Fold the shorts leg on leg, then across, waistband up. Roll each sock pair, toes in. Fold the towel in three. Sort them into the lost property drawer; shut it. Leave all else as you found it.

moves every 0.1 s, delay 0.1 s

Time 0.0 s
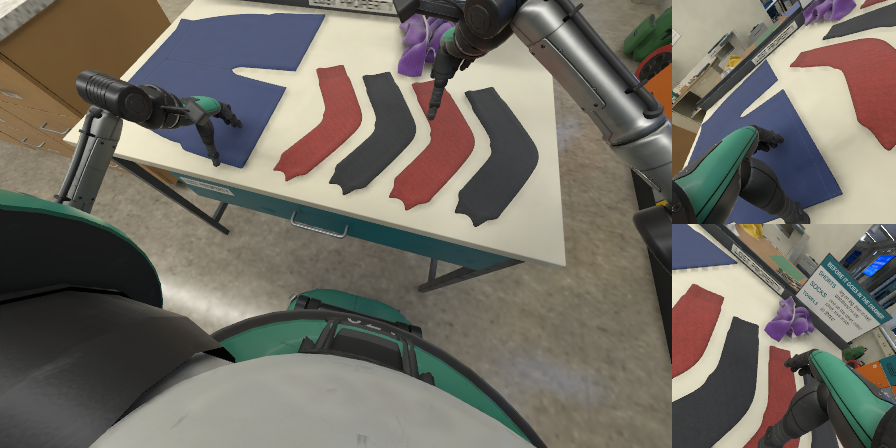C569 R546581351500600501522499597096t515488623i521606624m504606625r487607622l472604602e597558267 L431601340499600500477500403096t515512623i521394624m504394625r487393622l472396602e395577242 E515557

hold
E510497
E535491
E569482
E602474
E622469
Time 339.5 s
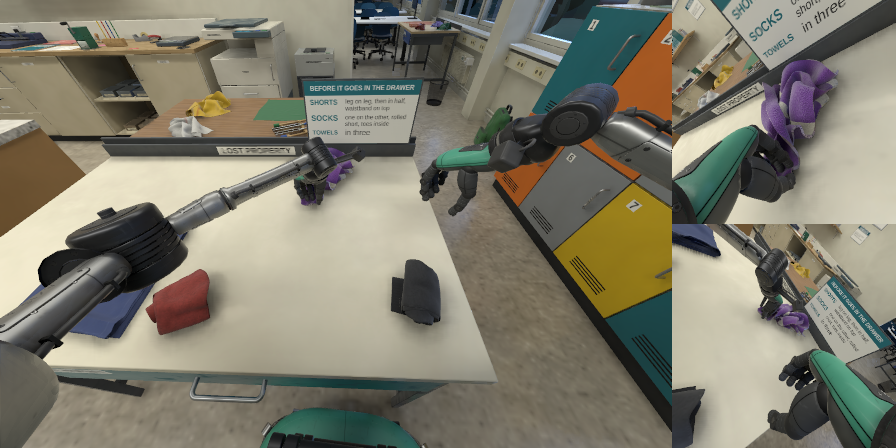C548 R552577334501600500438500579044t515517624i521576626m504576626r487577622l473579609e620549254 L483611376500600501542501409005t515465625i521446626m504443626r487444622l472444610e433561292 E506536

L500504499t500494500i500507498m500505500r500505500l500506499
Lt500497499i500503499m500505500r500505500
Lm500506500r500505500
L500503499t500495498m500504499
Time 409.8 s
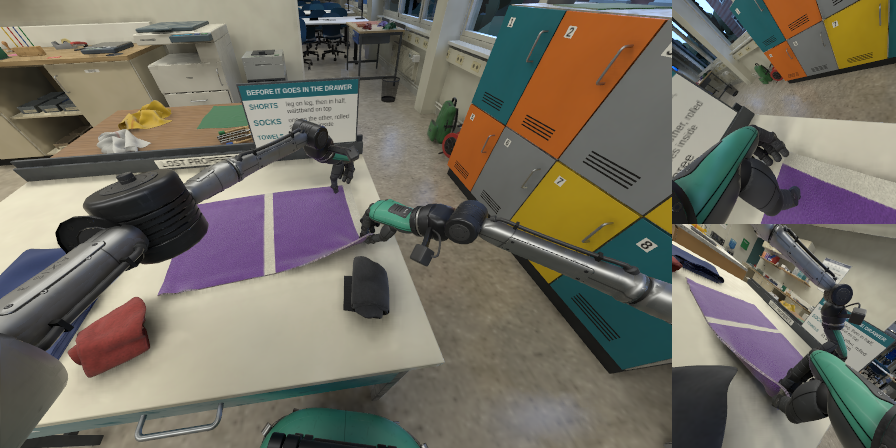C548 R516605334466592518429462560000t518537625i521551626m505546625r487546622l472549610e614563256 L502608387500600500445500416044t515483624i521424625m504423625r488423621l472421609e444552296 E506536

L500504500
hold
hold
L500499500
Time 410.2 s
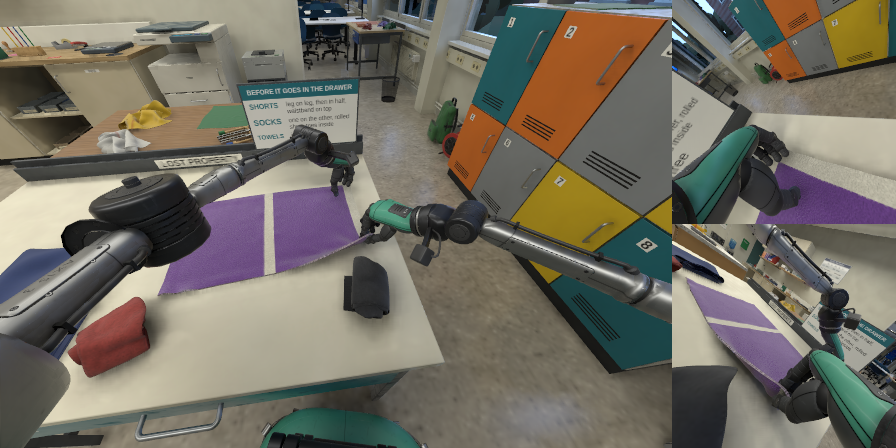C548 R516605334466592518429462560000t518537625i521551626m505546625r487546622l472549610e614563256 L502609387500600500445500416044t515483624i521424625m504423625r488423621l472421609e444552296 E506536

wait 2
L500501500
L500502500
L500503499
L500503499
L500504500
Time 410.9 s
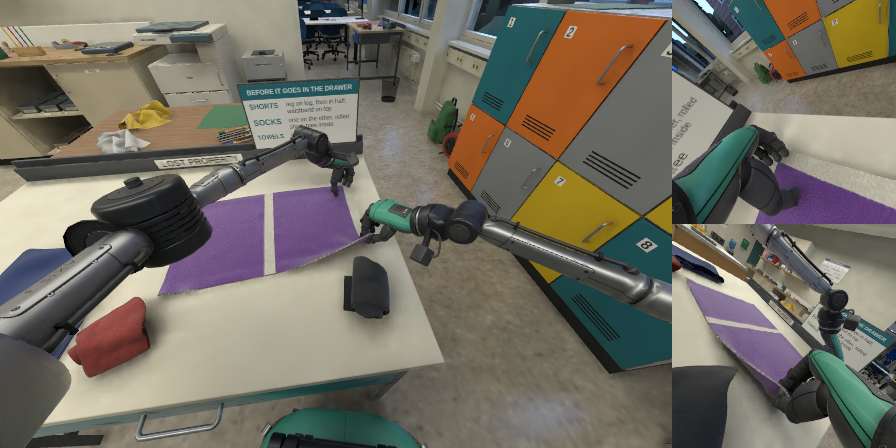C548 R516605334466592518429462560000t518537625i521551626m505546625r487546622l472549610e614563256 L502610387500600500445500416044t515483624i521424625m504423625r488423621l472421609e444553296 E506536

L500504500
L500504500
hold
Lt500499500
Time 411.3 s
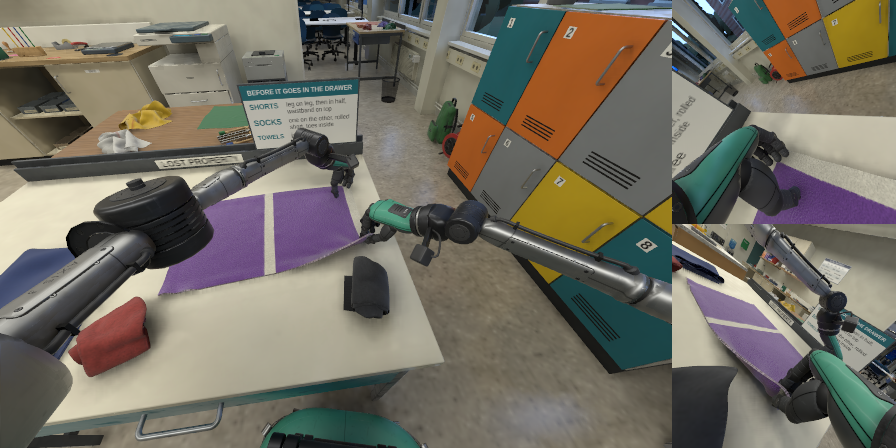C548 R516605334466592518429462560000t518537625i521551626m505546625r487546622l472549610e614563257 L502611387500600500445500416045t515483624i521424625m504424625r488423621l472421609e445553296 E506536

L499504500
Lt500499501i500499500m499500501
hold
Lt500498501
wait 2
Lt500494499i500504500m500505500r500504500l501505500
L499504499t500492499l501506500
Li500504500m500506499r500504500l500506500
